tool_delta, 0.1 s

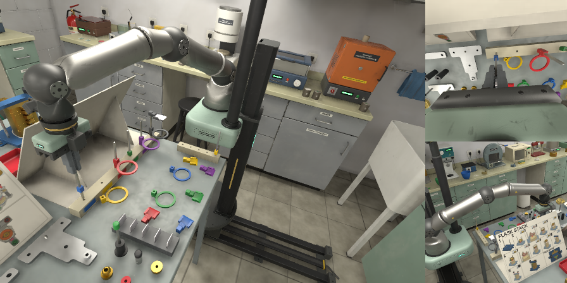R -295 432 418, 0 100 0, 32 0 95, 4. Base. Camera 591, 8 58 81, 99 -14 0

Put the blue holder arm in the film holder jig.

R500500506500500500496 B500500500
